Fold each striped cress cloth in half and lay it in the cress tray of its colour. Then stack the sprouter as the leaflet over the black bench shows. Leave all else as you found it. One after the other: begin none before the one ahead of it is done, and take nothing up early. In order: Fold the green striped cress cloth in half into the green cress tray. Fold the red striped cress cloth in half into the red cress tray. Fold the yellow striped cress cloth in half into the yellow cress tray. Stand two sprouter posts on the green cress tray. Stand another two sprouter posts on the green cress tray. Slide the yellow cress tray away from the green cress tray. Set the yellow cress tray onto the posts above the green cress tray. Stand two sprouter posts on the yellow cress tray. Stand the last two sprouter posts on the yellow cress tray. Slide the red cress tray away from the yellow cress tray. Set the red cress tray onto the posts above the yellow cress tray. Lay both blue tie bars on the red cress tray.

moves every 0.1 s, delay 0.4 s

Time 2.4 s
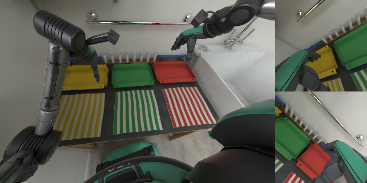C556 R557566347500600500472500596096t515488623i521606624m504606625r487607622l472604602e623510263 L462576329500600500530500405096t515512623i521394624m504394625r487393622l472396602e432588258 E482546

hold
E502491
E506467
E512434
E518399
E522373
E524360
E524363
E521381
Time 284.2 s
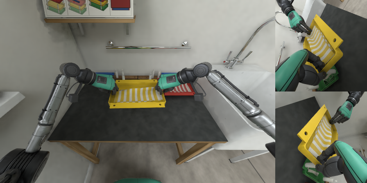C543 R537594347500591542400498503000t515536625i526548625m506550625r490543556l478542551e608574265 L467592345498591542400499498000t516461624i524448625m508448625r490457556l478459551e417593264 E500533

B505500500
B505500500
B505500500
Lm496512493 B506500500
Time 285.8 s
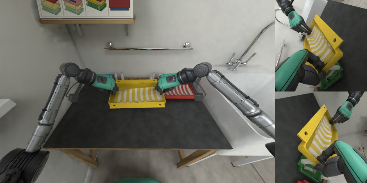C543 R537594347500591542400498503000t515536625i526548625m506550625r490543556l478542551e608574265 L467592345498591542400499498000t516461624i523447625m506448624r490457556l478459551e416593264 E500533

B505500500
B505500500
B505500500
B505500500
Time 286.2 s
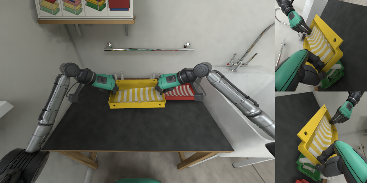C543 R537594347500591542400498503000t515536625i526548625m506550625r490543556l478542551e608574264 L467592345498591542400499498000t516461624i523447625m506448624r490457556l478459551e416593264 E500533

B505501500
B504501500
B503500500
B503499500
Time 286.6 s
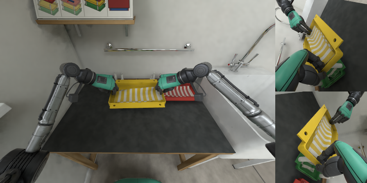C543 R537594347500591542400498503000t515536625i526548625m506550625r490543556l478542551e608574264 L467592345498591542400499498000t516461624i523447625m506448624r490457556l478459551e416593264 E500533

Lt500485494 B503500500
B503500500
hold
B502500500
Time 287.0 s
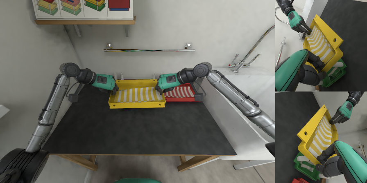C543 R537594347500591542400499503000t515536625i526548625m506550625r490543556l478542551e608574265 L467592345498591542400499498000t516461624i523447625m506448624r490457556l478459551e417593264 E500533

hold
hold
hold
B501500500
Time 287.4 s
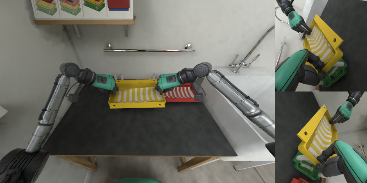C543 R537594347500591542400499503000t515536625i526548625m506550625r490543556l478542551e608574265 L467592345498591542400499498000t516461624i523447625m506448624r490457556l478459551e417593264 E500533

B502500500
B502500500
hold
B501500500
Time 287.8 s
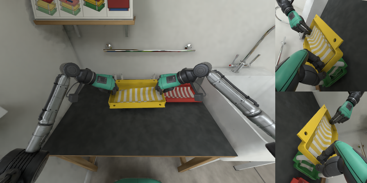C543 R537594347500591542400498503000t515536625i526548625m506549625r490543556l478542551e608574265 L467592345498591542400499498000t516461624i523447625m506448624r490457556l478459551e416593264 E500533

hold
B501500500
B501500500
B502500500
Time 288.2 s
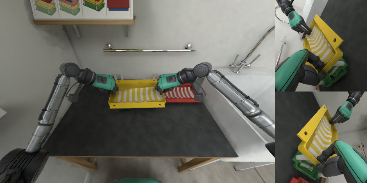C543 R537594347500591542400498503000t515536625i526548625m506550625r490543556l478542551e608574264 L467592345498591542400499498000t516461624i523447625m506448624r490457556l478459551e416593264 E500533

B503500500
hold
B503500500
B503500500
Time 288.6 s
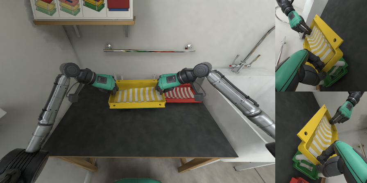C543 R537594347500591542400498503000t515536625i526548625m506550625r490543556l478542551e608574265 L467592345498591542400499498000t516461624i523447625m506448624r490457556l478459551e416593264 E500533

B504500500
B504500500
B504500500
B504500500
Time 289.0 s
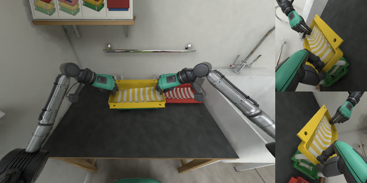C543 R537594347500591542400498503000t515536625i526548625m506549625r490543556l478542551e608574265 L467592345498590543400499498000t516461624i523447625m506448624r490457556l478459551e416593264 E500533

B505500500
Lt499485494m499510495 B505500500
B505500500
B505500500
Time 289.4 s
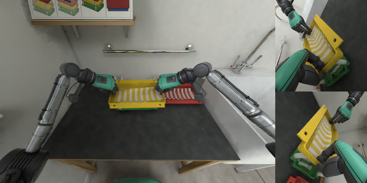C543 R537594347500591542400498503000t515536625i526548625m506550625r490543556l478542551e608574264 L467592345498591542400499498000t516461624i523447625m506448624r490457556l478459551e416593264 E500533

B506500500
B506500500
B506500500
B506500500
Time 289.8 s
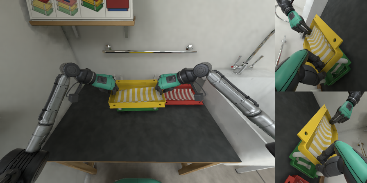C543 R537594347500591542400498503000t515536625i526548625m506550625r490543556l478542551e608574264 L467592345498591542400499498000t516461624i523447625m507448625r490457556l478459551e416593264 E500533

B506500500
B506500500
B505500500
B505500500
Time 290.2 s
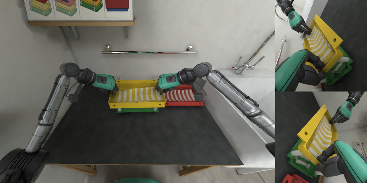C543 R537594347500591542400498503000t515536625i526548625m506550625r490543556l478542551e608574264 L467592345498591542400499498000t516461624i523447625m507448625r490457556l478459551e416593264 E500533

B506500500
B506500500
B506500500
B505500500
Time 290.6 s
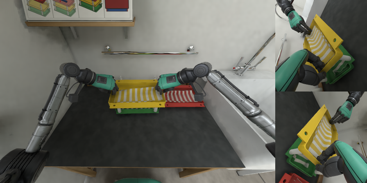C543 R537594347500591542400498503000t515536625i526548625m506550625r490543556l478542551e608574264 L467592345498591542400499498000t516461624i523447625m507448625r490457556l478459551e416593264 E500533

B505500500
B505500500
B505500500
B505500500
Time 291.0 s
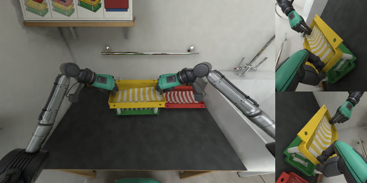C543 R537594347500591542400498503000t515536625i526548625m506550625r490543556l478542551e608574264 L467592345498591542400499498000t516461624i523447625m507448625r490457556l478459551e416593264 E500533

B505500500
B504500500
B503500500
B503500500
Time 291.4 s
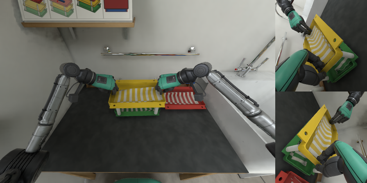C543 R537594347500591542400498503000t515536625i526548625m506550625r490543556l478542551e608574265 L467592345498591542400499498000t516461624i523447625m507448625r490457556l478459551e416593264 E500533

B504500500
hold
B503500500
hold
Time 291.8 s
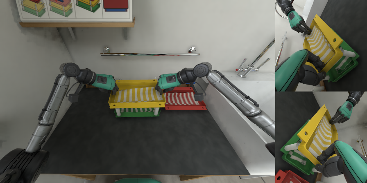C543 R537594347500591542400498503000t515536625i526548625m506550625r490543556l478542551e608574265 L467592345498591542400499498000t516461624i523447625m507448625r490457556l478459551e416593264 E500533

B502501500
hold
B501500500
hold
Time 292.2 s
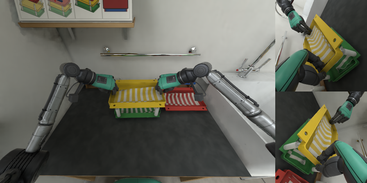C543 R537594347500591542400498503000t515536625i526548625m506549625r490543556l478542551e608574265 L467592345498591542400499498000t516461624i523447625m507448625r490457556l478459551e416593264 E500533

hold
B501500500
hold
hold
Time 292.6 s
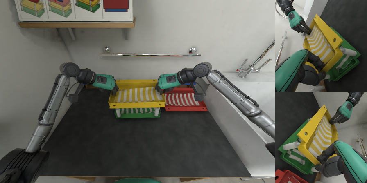C543 R537594347500591542400499503000t515536625i526548625m506550625r490543556l478542551e608574265 L467592345498591542400499498000t516461624i523447625m507448625r490457556l478459551e417593264 E500533

B501500500
B502500500
B503500500
B504500500
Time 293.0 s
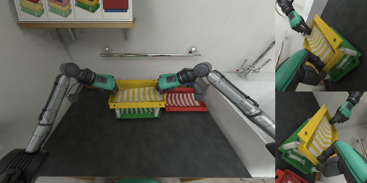C543 R537594347500591542400498503000t515536625i525548625m506550625r490543556l478542551e608574265 L467592345498591542400499498000t516461624i523447625m507448625r490457556l478459551e417593264 E500533

B505500500
B505500500
B505500500
B506500500
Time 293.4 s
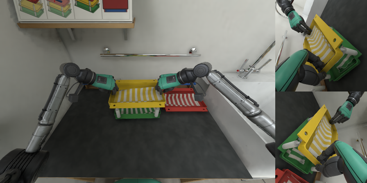C543 R537594347500591542400498503000t515536625i526548625m506549625r490543556l478542551e608574265 L467592345498590543400499498000t516461624i523447625m507448625r490457556l478459551e416593264 E500533

B506500500
B505500500
B504500500
B504500500
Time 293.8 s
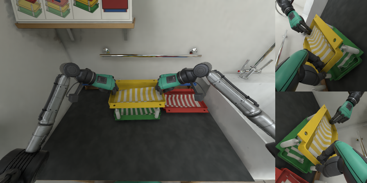C543 R537594347500591542400498503000t515536625i526548625m506550625r490543556l478542551e608574265 L467592345498591542400499498000t516461624i523447625m507448625r490457556l478459551e416593264 E500533

B503500500
B502500500
B502500500
hold
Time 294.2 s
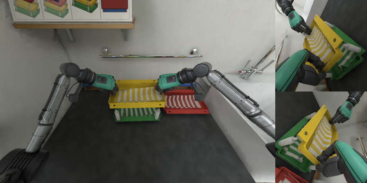C543 R537594347500591542400498503000t515536625i526548625m506550625r490543556l478542551e608574265 L467592345498591542400499498000t516461624i523447625m507448625r490457556l478459551e416593264 E500533

hold
hold
hold
R500501499 L500501499
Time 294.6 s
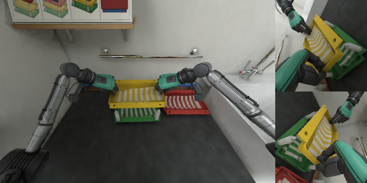C543 R537594347500591542400498503000t515536625i526548625m506549625r490543556l478542551e608574265 L467592345498590542400499498000t516461624i523447625m507448625r490457556l478459551e416593264 E500533

R500503499 L500504500
R501506499 L501507500
R501506499 L501508500
R501507499500500499500 L501508499
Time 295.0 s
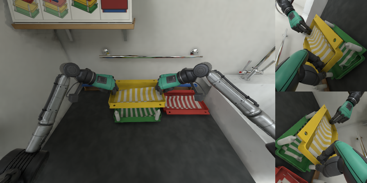C543 R537594347500591542400498503000t515536625i525548625m506549625r490543556l478542551e608574265 L467592345498590543400499498000t516461624i523447625m507448625r490457556l478459551e416593264 E500533

R500508499 L500508499501500499500
R500508500 L500508499
R500508500 L499508499
R500506500 L500507500
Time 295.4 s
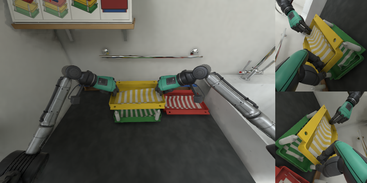C543 R538596347500591542400499503000t515536625i526548625m506550625r490543556l478542551e608575264 L467595345498591542400499498000t516461624i523447625m507448625r490457556l478459551e417594263 E500533

R500506499 L500506500
R500505499 L500505499m498511494
R500504499 L500504499
hold
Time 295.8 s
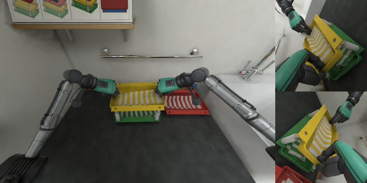C543 R538600347500591542400499503000t515536625i526548625m506550625r490543556l478542551e608576263 L467598345499590543400500498000t516461624i524447625m507448625r490457556l478459551e416595261 E500533

hold
R500499500
hold
hold
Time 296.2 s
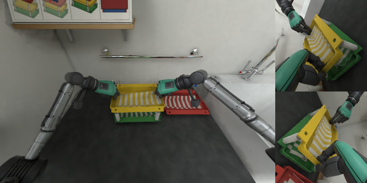C543 R538602347501591542400499503000t515536625i526548625m506550625r490543556l478542551e608576263 L467601345499590543400500498000t515461624i523447625m506448625r490457556l478459551e416596260 E500533

R500500500 L500499500
R500501500 L500500500500500501500
R500502500 L500501500
R500502500 L500501500
R500502499 L499502500
R500502499 L499502500
R500502499 L500502499
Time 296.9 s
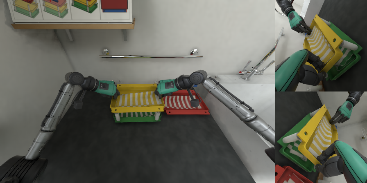C543 R538603347501591542400499503000t515536625i526548625m506549625r490543556l478542551e608577263 L467601345499590543400500498000t515461624i523447625m506448625r490457556l478459551e416596260 E500533

R500502500 L500502499
R500502500 L500502500
L500502500
R500501499
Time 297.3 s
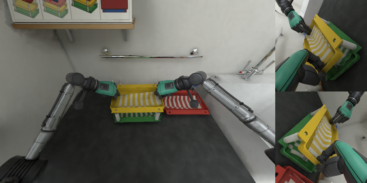C543 R538604347500591542400499503000t515536625i526548625m506550625r490543556l478542551e608577262 L467602345498590543400499498000t515461624i523447625m506448625r490457556l478459551e416596259 E500533

R500500499
hold
hold
R500500499 L500500500
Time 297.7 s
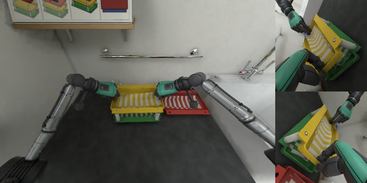C543 R538605347501591542400499503000t515536625i526548625m506549625r490543556l478542551e608577262 L467603345498590543400499498000t515461624i523447625m506448625r490457556l478459551e416596259 E500533

R500501499 L500502500
R500503499 L500503499
R500504500 L500504499
R500504500 L500504499
R500504499 L500504500
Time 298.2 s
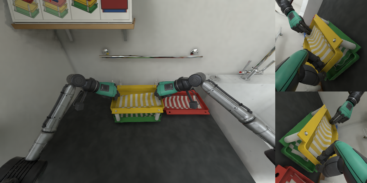C543 R538605347501591542400499503000t515536625i526548625m506549625r490543556l478542551e608577262 L467603346498590543400499498000t515461624i523447625m506448625r490457556l478459551e416596259 E500533

R500503499 L500503500
R500502499 L500502500
R500501500 L500501499
L500500499499500500500
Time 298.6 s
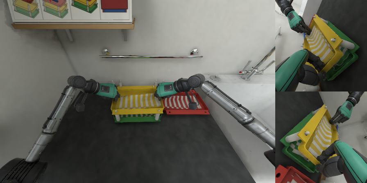C543 R538607347501591542400499503000t515536625i525548625m506549625r490543556l478542551e608578262 L467605345498590543400499498000t515461624i523447625m506448625r490457556l478459551e416597258 E500533

hold
hold
Rt502520493 L500501500t499489496i500502499m499508496
Rt501513495i497497498m500498497r500499502l500499501 Lt500496499i500501500m500503499
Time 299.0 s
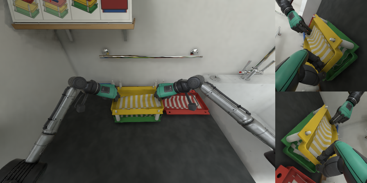C543 R538608347500591542400499503000t515536625i525548625m506549625r490543556l478542551e608578261 L467606345498590543400499498000t515461624i523448625m506448625r490457556l478459551e416597258 E500533

Rt500500498i500510501m500510500r500496504l500499503 Lt500501500i500499500m500499500
Rt500491500i500517501m500514501r500498508l501497506 Lt500501500i500498500m500499500
Rt500490500i500518500m500516501r500499507l501498507 Lt500501500i500497500m500498500
Rt500491500i500516499 Lt500502500i500496501m500497500
Rt500496500i499512499r500500502 Lt500506500i500492501m500492500r500501501l500501501
R500500500t500499500i499506499r500500501l500500501 Lt500510500i501486501m500488500r500501504
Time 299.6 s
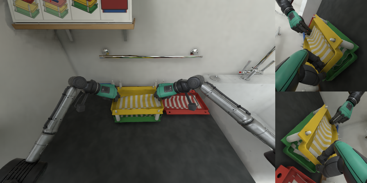C543 R538608347501591542400499503000t515536624i524550626m507552624r490541558l478541552e608578262 L467606345498591542400499498000t515463624i523448625m506448625r490457556l478459551e416597258 E500533

Ri499499501r500500501 Lt500508500i501483501m500490500l500501504
Ri500496501 Li501484501r500501507
Li501488501m500497501l501501506
Li501491500r500501505
